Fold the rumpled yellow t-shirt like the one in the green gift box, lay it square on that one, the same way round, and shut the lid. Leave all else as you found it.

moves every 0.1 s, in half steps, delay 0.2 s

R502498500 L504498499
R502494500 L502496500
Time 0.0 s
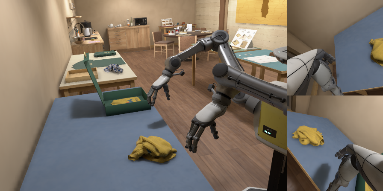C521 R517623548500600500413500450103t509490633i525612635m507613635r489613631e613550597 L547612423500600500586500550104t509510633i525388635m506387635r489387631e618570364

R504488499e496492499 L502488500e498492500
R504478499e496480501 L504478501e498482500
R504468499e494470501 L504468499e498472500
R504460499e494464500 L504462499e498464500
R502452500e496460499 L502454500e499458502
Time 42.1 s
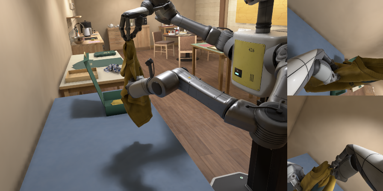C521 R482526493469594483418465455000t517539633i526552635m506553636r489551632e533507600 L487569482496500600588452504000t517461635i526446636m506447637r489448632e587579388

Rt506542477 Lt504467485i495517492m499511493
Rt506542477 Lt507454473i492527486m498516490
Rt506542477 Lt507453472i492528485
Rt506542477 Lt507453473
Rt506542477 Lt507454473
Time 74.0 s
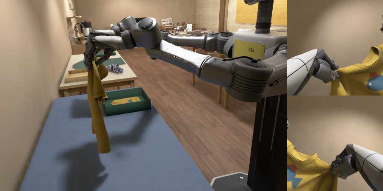C521 R437541505451581468422443474000t517543634i526553635m507553636r489551631e523543602 L452541444441581505581558512000t517457635i527445636m507449635r489449632e571547397

Rt506545473 Lt507455473
Rt506545473 Lt507455473
Rt506545473 Lt507455473
Rt506545473 Lt507455473
Rt506545473 Lt507455473
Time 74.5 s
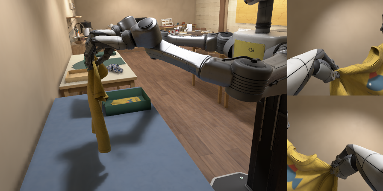C521 R437541505451581468422443474000t517543634i526553635m507553636r489551631e523543602 L452541445441581505581558512000t517457635i527445636m507449635r489449632e571547397

Rt506545473 Lt507455473
Rt506545473 Lt507455473
Rt506545473 Lt507455473
Rt506545473 Lt507455473
Rt506545473 Lt507455473
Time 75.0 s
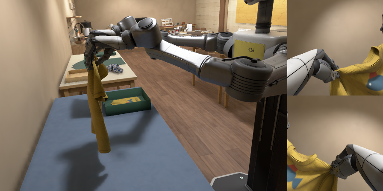C521 R437541505451581468422443474000t517543634i526553635m507553636r489551631e523543602 L452541445441581505581558512000t517457635i527445636m507449635r489449632e571547397

Rt506545473 Lt507455473
Rt506545473 Lt507455473
R498500500t506545473 L500498500t507455473
R494502500502502501500t506545473 L495502497498498499500t507455473
R487506497t506545473 L488506495t507455473
R481508497502504501500t506545474 L482508492498498499500t507455473
R476510496504504501500t506545474 L477510491496496499500t507455473
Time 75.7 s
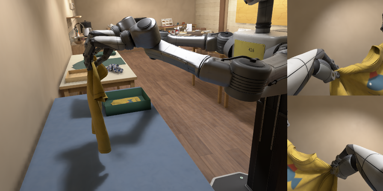C521 R435542505450581470422443474000t517543634i526553635m507553636r489551631e523543601 L449542444442581504581557512000t517457635i527445636m507449635r489449632e570547398

R472510497505504503500t506545473 L475510490496494501500t507455473
R470512497505506503500t506544473 L473512490496494501500t507455473
R470514497505506503500t506544473 L472512488494494500500t507455473
R470512497505506503500t506544474 L472512488494496500500t507455473
R472512495505504503500t506544474 L472512488494496500500t507455473
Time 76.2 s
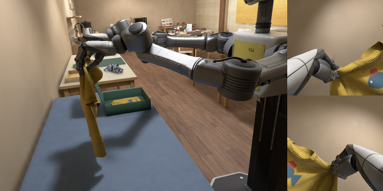C521 R427546504448582476422443475000t517543634i526553635m507553636r489551631e521545594 L442546441443582498581557514000t517457635i527445636m507449635r489449632e566548404

R472512495505504503500t506544474 L473512490496494499500t507455473
R470512497503506503500t506544474 L473512490496494501500t507455473
R473510499503506503500t506544474 L475510490496494501500t507455473
R477510498504504501500t506544474 L479510491496496499500t507455473
R485506498504504501500t506544474 L486506493496498499500t507455473
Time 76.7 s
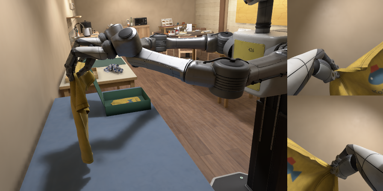C521 R418550503446582481422442476000t517543634i526553636m507553636r489551631e520546586 L434550438443582492581557515000t517457635i527445636m507449635r489449632e561549410

R492502500t506544474 L493504496496498501500t507455473
R496500501t506544474 L497500497t507455473
Rt506544474 Lt507455473
Rt506544474 Lt507455473
Rt506544474 L504498501t507455473
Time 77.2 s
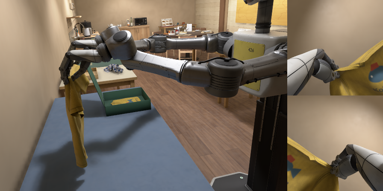C521 R415551502445582484422443476000t517543634i526554636m507553636r489551631e520547583 L431551436444582489581557515000t517457635i527445636m507449635r489449632e560549413

Rt506544474 Lt507455473
Rt506544474 Lt507455473
Rt506544474 Lt507455473
Rt506544474 Lt507455473
Rt506544474 Lt507455473
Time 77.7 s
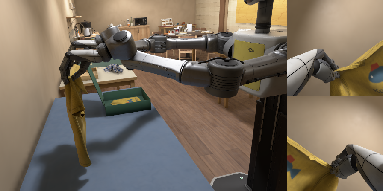C521 R415551502445582484422443476000t517543634i526554636m507553636r489551631e520547583 L431551436444582489581557515000t517457635i527445636m507449635r489449632e560549413

Rt506544474 Lt507455473
Rt506544474 Lt507455473
Rt506544474 Lt507455473
Rt506544474 Lt507455473
Rt506544474 Lt507455473
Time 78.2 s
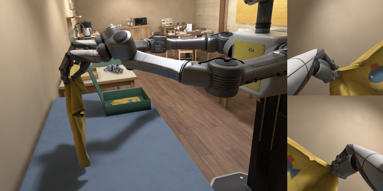C521 R415551502445582484422443476000t517543634i526554636m507553636r489551631e520547583 L431551436444582489581557515000t517457635i527445636m507449635r489449632e560549413

Rt506544474 Lt507455473
Rt506544474 Lt507455473
Rt506544474 Lt507455473
Rt506544474 Lt507455473
Rt506544474 Lt507455473
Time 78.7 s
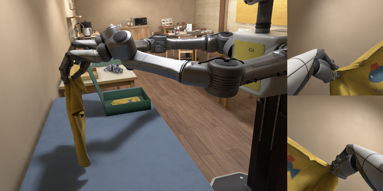C521 R415551502445582484422443476000t517543634i526554636m507553636r489551631e520547583 L431551436444582489581557515000t517457635i527445636m507449635r489449632e560549413

Rt506544474 Lt507455473
Rt506544474 Lt507455473
Rt506544474 Lt507455473
Rt506544474 Lt507455473
Rt506544474 Lt507455473
Rt506544474 Lt507455473
Rt506544474 Lt507455473
R505500503t506544474 L504500501t507455473
R509506502t506544474 L509508502t507455473
R513516503t506544474e500508506 L513516503t507455473
R519528503t506544474 L518528506t507455473
R526538504t506544474 L523536509502498500500t507455473
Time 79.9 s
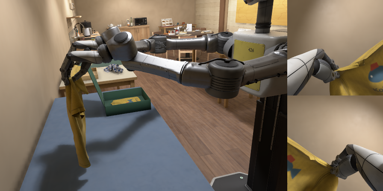C521 R416553503445582484422443476000t517543634i526554636m507553636r489551631e520547584 L432553437444582489581557515000t517457635i527445636m507449635r489449632e560551412

R531548507t506544474 L529548509t507455473e513530484
R535550508t506544474 L535550510t507455473e517534479
R539550509t506544474 L539550509t507455473e519538479
R544544510t506544474 L542544510500500500500t507455473
R546546511500500500500t506544474e506530525 L546546511t507455473
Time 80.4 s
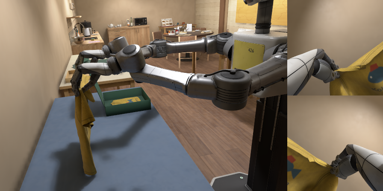C521 R424566504445582484422442476000t517543634i526553636m507553636r489551631e521556592 L439566439444582489580557516000t517457635i527445636m507449635r489449632e565559405

R546544511t506544474 L546544511500500500500t507455473
R546544511t506544474 L546544511t507455473
R546544511t506544474 L549544513t507455473
R549542513t506544474 L549542513t507455473
R550540512t506544474 L550540512t507455473
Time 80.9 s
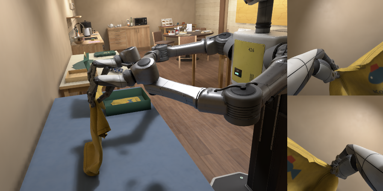C521 R436579507444581483422442477000t517543634i526553636m507553636r489551631e524565601 L452579442443582489580558516000t517457635i527445636m507449635r489449632e572569399

R550538512t506544474e512524522 L550538512t507455473e523526484
R550538512t506544474e512522522 L550538512t507455473e521526486
R549540513t506544474e513526519 L550538512t507455473e521526486
R549540513t506544474e513528517 L550538512t507455473
R550538512t506544474e515530517 L550538512t507455473
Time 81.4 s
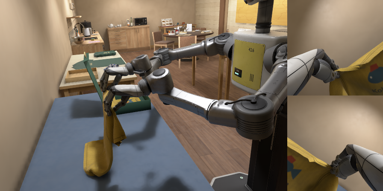C521 R450591511444581483422442477000t517543634i526553636m507553636r489551631e528573608 L466591446443582489580558516000t517457635i527445636m507449635r489449632e579577394

R550540512t506544474e514528515 L550540512t507455473
R549540513t506544474 L549540513t507455473
R548540511t506544474 L549540513500500500500t507455473
R549540513500500502500t506544474 L549540513t507455473
R549540513t506544474 L548540511499500502500t507455473
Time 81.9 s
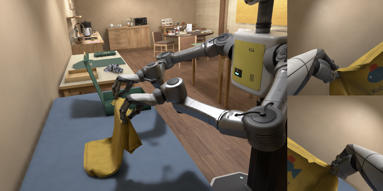C521 R462601514444582483422442477000t517543634i526553636m507553636r489551631e532581614 L478601449443582490580558516000t517457635i527445636m507449635r489449632e586585391

R550542512t506544474e518530514 L550540512t507455473e526530496
R552540510499500502500t506544474e518528514 L550540512t507455473e526528496
R550540512t506544474 L550540512500500502500t507455473e526530498
R550540512t506544474 L550540512t507455473e527532500
R550540512500500502500t506544474 L550538512499500502500t507455473e527530500
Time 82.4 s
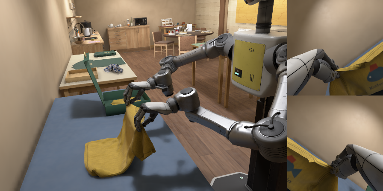C521 R477614517443580483423440477000t517543634i526553636m507553636r489551631e538589619 L493613452441580489579559515000t517457635i527445636m507449635r489449632e593594390

R549540513t506544474 L550538512t507455473
R548538511t506544474 L549540513t507455473
R550540512499500502500t506544474 L549540513500500502500t507455473
R550540512t506544474e527530510 L550540512t507455473e530530503
R550540512t506544474e525528510 L553540514499500502500t507455473e530526503
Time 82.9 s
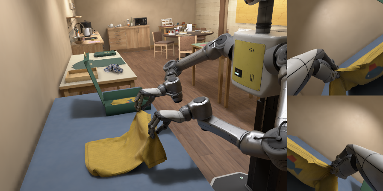C521 R490625520441579482424439477000t517543634i526553636m507552636r489551631e545599623 L506624456440579489578561515000t517457635i527445636m507449635r489449632e602603390

R550540512500500502500t506544474e527528508 L550540512t507455473e530528505
R550540512t506544474e529530507 L549540513500500502500t507455473e532530506
R550540512499500502500t506544474e529530509 L550540512501500504500t507455473e532528506
R548538511499500504500t506544474e529528507 L549538513t507455473
R544536510t506544474e526524506 L544534512499500502500t507455473
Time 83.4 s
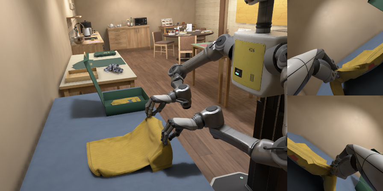C521 R503636523439577482426437478000t517543634i526553636m507552636r489551631e553607626 L519635459438578489576563515000t517457635i527445636m507449635r489449632e611611391

R537532509500500502500t506544474e524520506 L537530509t507455473
R529522507t506544474e517514504 L528522505t507455473
R518514506t506544474e511510501 L519514503500500502500t507455473
R509506502t506544474e504504501 L511506501t507455473
Rt506544474e500502498 Lt507455473
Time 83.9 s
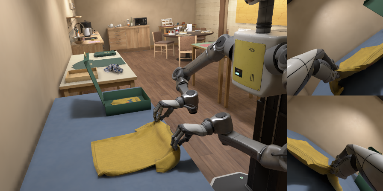C521 R511642525438577482427436478000t517543634i526553636m507552636r489551631e559612628 L527642461437576489575564515000t517457635i527445636m507449635r489449632e617615392

R502498500t506544474 Lt507455473
Rt506544474 Lt507455473
Rt506544474 Lt507455473
Rt506544474 Lt507455473
Rt506544474 Lt507455473
R500498500t506544474 Lt507455473
Rt506544474 Lt507455473
Rt506544474 Lt507455473
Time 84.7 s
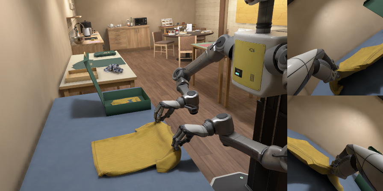C521 R511642525438577482427436478000t517543634i526553636m507552636r489551631e559612628 L527642461437577489575564515000t517457635i527445636m507449635r489449632e618615392

Rt506544474 Lt507455473
Rt506544474 Lt507455473
R502500501t506544474 L502502501500500498500t507455473
R504504501500500498500t506544474 L502504501t507455473
R506508500501500496500t506544474 L504508501501498496500t507455473
R508510498500500494500t506544474 L506512500500498494500t507455473
R508514500502500491500t506544474 L508514500500500492500t507455473
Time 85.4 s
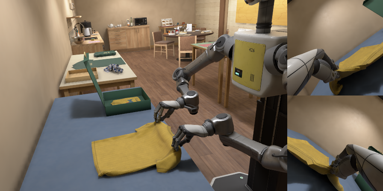C521 R511643525439577482426437478000t517543634i526553636m507552636r489551631e560612628 L527643461438577488576563515000t517457635i527445636m507449635r489449632e618616392

R510516500504500491500t506544474 L509518502501500489500t507455473
R510518500504500491500t506544474 L509518502501500489500t507455473
R510518500502502491500t506544474e497500495 L511518501501500489500t507455473
R510516500502502491500t506544474 L510518500501500489500t507455473
R508514500504500491500t506544474 L508516500502500491500t507455473
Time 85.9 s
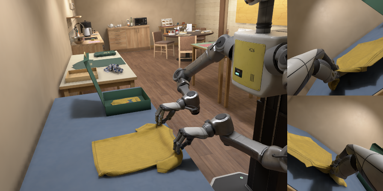C521 R514649525447583484420444477000t517543634i526554636m507553636r489551631e560613627 L529649461446583489582555516000t517457635i527445636m507449635r489449632e618617393

R508512500502500491500t506544474 L506512500500500494500t507455473
R506508500501500496500t506544474 L504508501501500496500t507455473
R504504501501500498500t506544474 L502504501501500496500t507455473
Rt506544474 Lt507455473
Rt506544474 Lt507455473
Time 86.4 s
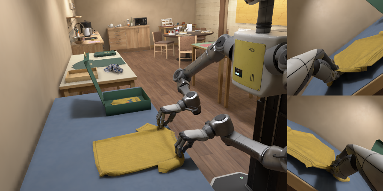C521 R515652525452586486417449476000t517543634i526554636m507553636r489551631e560613626 L531652461451587490585550516000t517457635i527445636m507449635r489449632e619617393

Rt506544474 Lt507455473
Rt506544474 Lt507455473
Rt506544474 Lt507455473
Rt504536481i494480490m499491494r500504501 Lt505464480i493521489m498508494r500496500
Rt501513494i498499498m500505498r499512501 Lt501487494i497503497m499494499r500488501
Rt498491499i500514499m500514500r500516500 Lt498509499i499488499m500483500r500483500
Rt498485501i500518501m500515500 Lt497516500i499483500m500485500r500487500
Rt497481501i499517499m499517500r500510500 Lt497520501i498485499m500482501r500491499
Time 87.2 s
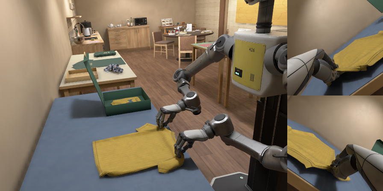C521 R515652525452586486417450476000t518545633i525559636m507558635r488561632e560613626 L531652461451587490585550516000t518455633i526440636m506442634r489438632e619617393

Rt498490501i499509500m500509500r500506500 Lt498511501i499492500m500492501r500494500
Rt500498500i499501499m500503500r500504500 Lt500502501i500499500m500496501
Ri500498500r500502500 Li500502500m500501500
Lt500498500
Li500501500
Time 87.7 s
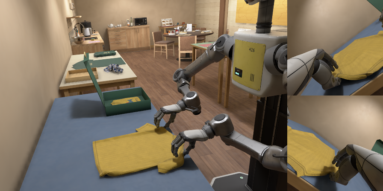C521 R515652525452586486417450476026t515529634i525572635m507572635r489572631e560613626 L531652461451587490585550516026t515470635i525428635m506428635r489428632e619617393

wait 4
R506498500 L506500500
R513498503 L513500503e501498498
R522498505 L522498505e503500497
R529498507 L529496507
R533498508 L535496508
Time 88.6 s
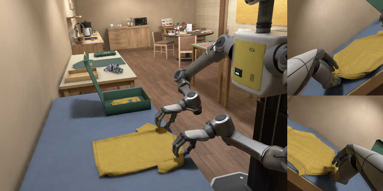C521 R518652526452586486417450476026t515530634i525572635m507572635r489572631e561614627 L534652462451587490585550516026t515470634i525428636m506428635r489428632e619617393

R537496509 L537496507
R533492508501498498500e504496509 L532494506500502498500
R522492507502494493500 L522492507500506494500
R514488505504492491500 L516488504501508489500
R511484503503490489500 L513484501501510489500
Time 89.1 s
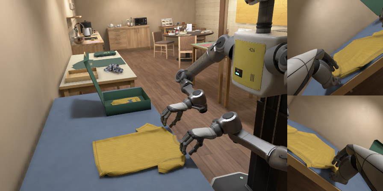C521 R526651528455588486416452473026t515530634i525572635m507572635r489572631e564614629 L542651464454588492587547514026t515470634i525428636m506428635r489428632e624618392

R510478506505490488500 L510478500501510489500e488470478
R510476506505490488500 L510476500501510487500
R508474506503490489500 L510472498501510487500
R506468507503490489500 L510470498501510489500
R506464507505492488500 L507466496501508489500
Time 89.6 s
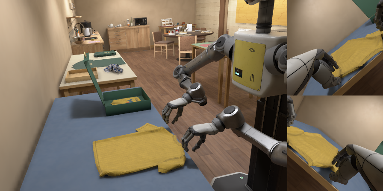C521 R528645529466593485415463463026t515530634i525572635m507572635r489572631e560607634 L544645464463593497593537506026t515470634i525428636m506428635r489428632e622610386

R505464505506492490500 L507464496501508489500
R501466506504492491500e476454510 L505464495500508490500e482456478
R501468504504492491500e474450511 L503466497500508490500e483464482
R502474500502492493500e455426501 L500472510500510494500e524546523
R500480502501496496500e436394491 L501480504501506496500e585638576
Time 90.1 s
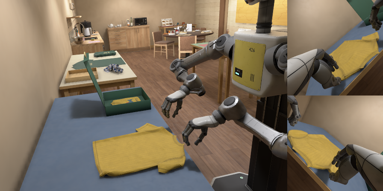C521 R529636530476596487415472455026t515530634i525572635m507572635r489572631e555596637 L545636463472596500596528498026t515470634i525428636m506428635r489428632e618601381

R500488506e451412492 L503490487e583620576
L505498486500496500500e542552537
Le509514510
hold
hold
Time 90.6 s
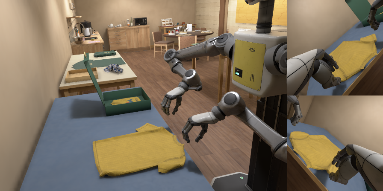C521 R529635531477596487415473454026t515530634i525572635m507572635r489572631e546580636 L546634462474597501597526498026t515470634i525428636m506428635r489428632e632621393

hold
B502500500
B511500500
B525500500
B537500499
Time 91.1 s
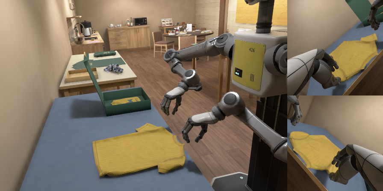C521 R527634531476596487415473454026t515530634i525572635m507572635r489572631e544580635 L544634462473596501596527498026t515470634i525428636m506428635r489428632e630621393

B544500499
B547500500
B543500500
B534500500
B521500500
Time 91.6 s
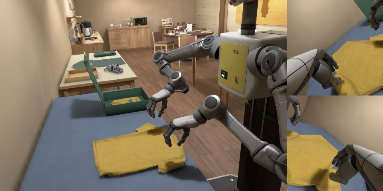C521 R504635525477597487415474454026t515530634i525572635m507572635r489572631e522580630 L521635457474597501597526498026t515470634i525428636m506428635r489428632e608621387

hold
hold
hold
R500500500502500500500
hold
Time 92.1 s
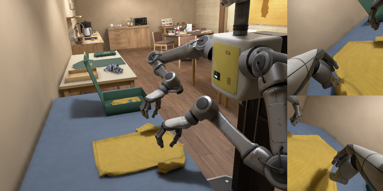C521 R501634525477596487415473454026t515530634i525572635m507572635r489572631e517580629 L518634456474596501596526498026t515470634i525428636m506428635r489428632e603621386

hold
hold
hold
hold
hold
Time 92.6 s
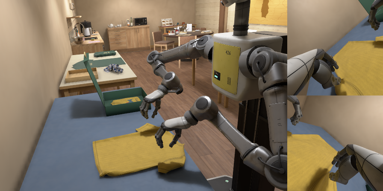C521 R500635524477597488415474454026t515530634i525572635m507572635r489572631e517580628 L517635456474597501597526498026t515470634i525428636m506428635r489428632e603621386

R502496493500496500500t500497500i500503500m500503500r500503500e479466489 L490494492500504498500t500502500i500498500m500498500r500498500
R501492489501490498500t499494500i500506500m500506500r500507500e464432478 L478488485500508498500t499504500i500496500m500496500r500496500
R502488485503484497500t499494500i500506500m500507500e468432481 L465484474499514496500
R505486478505480495500m500504500e478450487 L452480467499518494500
R507484469507474494500i500502500 L441476461498522492500
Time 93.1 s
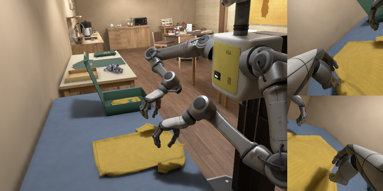C521 R500633522479597487418475448036t514525634i525577635m507577635r489578631e511570626 L512633453476597501597524492032t515473634i525425636m506425635r489424632e600615382

R507482461507470494500t500499500 L432474457498526492500
R508484457506468492500 L430476458498528492500
R509486454506468492500 L432478459498526492500
R510488450504468493500e474464461 L435480465498526492500
R514490447505468495500e470460456 L436484468498528492500
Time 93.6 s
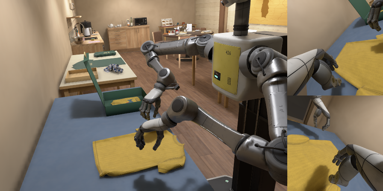C521 R503630510489599490437485424039t514523634i525579635m507578635r489579631e505560619 L492627441486599504593515467034t514474634i525424636m506424635r489424632e589594371

R513492445507468494500 L438490474498528492500
R514494441507468494500 L441494478498528492500
R516498432505468495500 L440496482497526495500
R522502424503468497500 L439500486497524497500
R523504420504468499500e471480408 L440506490497524497500
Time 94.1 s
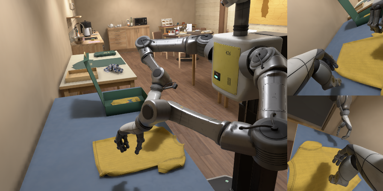C521 R506629495496600493459492409039t514523634i525579635m507578635r489579631e497551603 L477625435494600504583508445034t514474634i525424636m506424635r489424632e575579370

R522506416504470499500e475476399 L444510491498524499500
R524510416502472500500e481480398 L449512494496522499500
R525512418502472500500e486488404 L456516497496520499500
R525512418502474500500e492492403 L459518502496520499500
R525514418502476500500e499490397 L462522503498518499500
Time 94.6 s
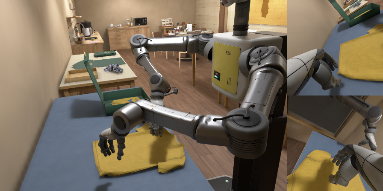C521 R512632470499600497489497401039t514523634i525579635m507578635r489579631e491546576 L461630432498600503568504427034t514474634i525424636m506424635r489424632e561576378

R525516418502476500500 L465522507498518499500
R523518420502478500500 L469524508496518499500
R523514428502480500500 L474522511496514499500
R520512439500484500500 L480520511498512499500
R516510455500488502500 L486514510498510499500
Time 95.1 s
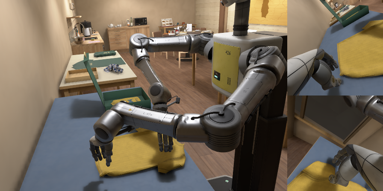C521 R518637450500600500509500400039t514523634i525579635m507578635r489579631e493542548 L452636433500600501557501418034t514474634i525424636m506424635r489424632e549578388

R511506470500492502500 L492508508498506500500
R507502486 L498504507
hold
R500498502498500500500
hold
